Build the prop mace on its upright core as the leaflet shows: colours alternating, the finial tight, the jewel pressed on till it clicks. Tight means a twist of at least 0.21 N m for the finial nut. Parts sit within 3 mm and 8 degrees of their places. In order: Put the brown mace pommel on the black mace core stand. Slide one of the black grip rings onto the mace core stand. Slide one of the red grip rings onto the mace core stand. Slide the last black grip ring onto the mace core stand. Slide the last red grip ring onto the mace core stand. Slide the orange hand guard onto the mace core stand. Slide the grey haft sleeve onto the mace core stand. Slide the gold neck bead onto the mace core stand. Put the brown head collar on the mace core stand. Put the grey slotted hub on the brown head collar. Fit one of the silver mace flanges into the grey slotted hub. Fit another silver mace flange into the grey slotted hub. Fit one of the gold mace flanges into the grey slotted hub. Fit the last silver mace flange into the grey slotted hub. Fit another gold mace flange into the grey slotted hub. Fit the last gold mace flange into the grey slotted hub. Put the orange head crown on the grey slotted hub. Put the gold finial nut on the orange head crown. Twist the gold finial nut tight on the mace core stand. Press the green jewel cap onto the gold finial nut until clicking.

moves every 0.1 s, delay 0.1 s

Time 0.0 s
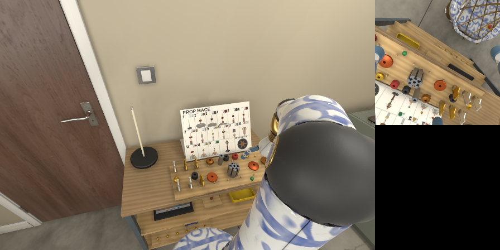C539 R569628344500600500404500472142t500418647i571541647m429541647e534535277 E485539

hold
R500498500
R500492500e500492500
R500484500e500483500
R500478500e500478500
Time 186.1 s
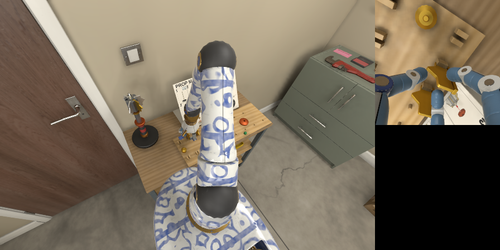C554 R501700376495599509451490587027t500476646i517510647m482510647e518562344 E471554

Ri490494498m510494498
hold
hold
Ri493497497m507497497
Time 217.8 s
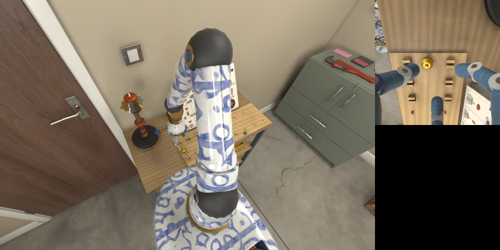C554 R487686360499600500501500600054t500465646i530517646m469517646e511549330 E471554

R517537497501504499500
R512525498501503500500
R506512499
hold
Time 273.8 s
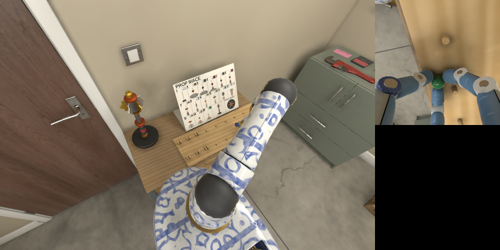C554 R587713390500600500521500598016t500485647i514508647m486509647e567587342 E471554

Rt500507496i491495495m509495495
Rt500514492i482490489m517490489
Rt500520488i476486483m523487483
Rt500518490m522487485
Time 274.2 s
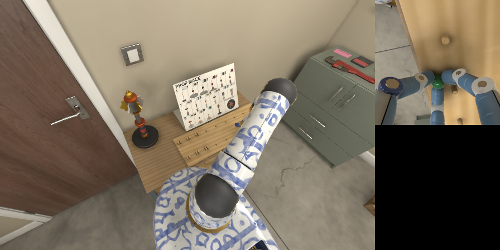C554 R587713390500600500521500598013t500487646i513507646m487507646e567587342 E471554

Rm522488485
hold
R500498500
R500489500
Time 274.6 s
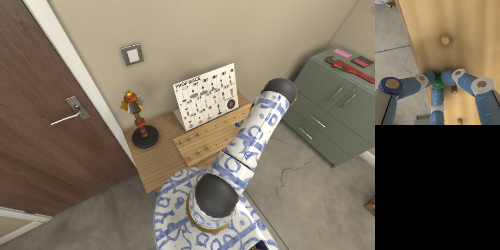C554 R587713390500600500521500598011t500488646i512507646m487507646e567587342 E471554

R499477500
R491464501500499500500
R480456502500498500500
R462462504499496500500
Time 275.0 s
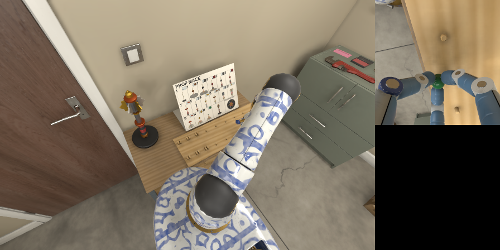C554 R586704390500600501520499598011t500488646i512507646m488507646e565580340 E471554

R446473506499495500500
R438479507499495501500e470477502
R439480506499495501500e471480500
R439479506499495501500e469482500
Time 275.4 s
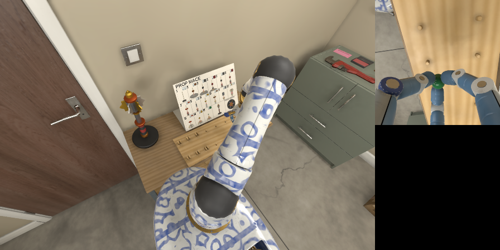C554 R566691392500600500514500599011t500488646i512507646m488507646e553567339 E471554

R438480507500495500500e468483500
R437480507500495500500e468485500
R439479506500494501500e469487499
R439477505499494501500e470488497
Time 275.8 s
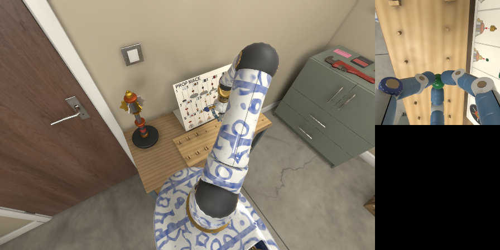C554 R539682394501600500506500600011t500488646i512507646m488507646e539559339 E471554

R440475504499495500500
R442472503500495500500
R443469502500494501500
R446466500500494501500
